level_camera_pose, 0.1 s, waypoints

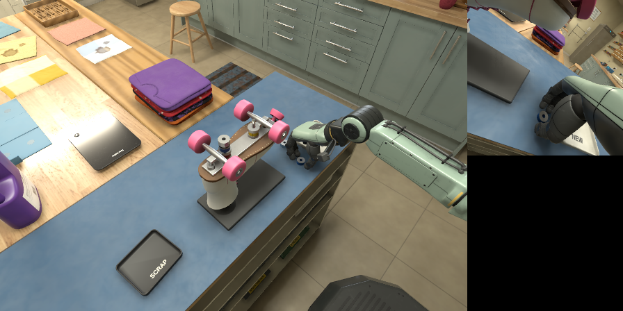R 189 685 557, 0 100 0, -59 0 81, 34, tips 20 29 149, 31 82 150, 9 82 150, -14 49 72. Camera 704, -2 76 64, 100 3 0
R547671389500600500441500581034t500500500i500500500m500500500r500500500

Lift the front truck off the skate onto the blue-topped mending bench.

R547671389500600500441500581035t500499500i500501500m500501500r501499506
